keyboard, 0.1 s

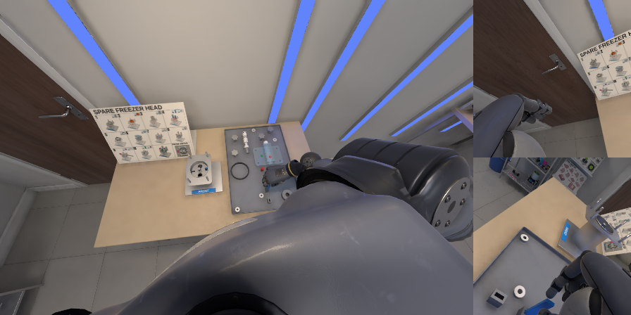R 152 701 223, -8 100 -1, -99 -8 -10, 6, tips 15 31 123, 16 61 125, 6 44 73, -10 40 65, -21 39 59. L -568 256 39, 0 100 0, 48 0 -88, 96, tips 15 12 123, 21 -106 124, 4 -106 125, -13 -107 122, -28 -104 102. Base. Head -29 62. Camera 792, 0 89 46, 100 0 0

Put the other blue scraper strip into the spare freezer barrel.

R> x1 index 0 -1 1
